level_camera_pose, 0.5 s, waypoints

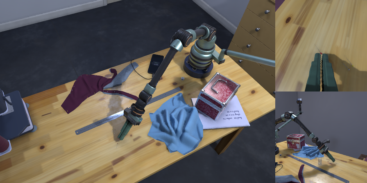R -53 978 481, -47 72 -51, -66 10 74, 3. Camera 1771, 2 79 61, 100 -3 0
R487745370453572449434510574003

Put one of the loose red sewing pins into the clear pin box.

R494745370455572447431510572005
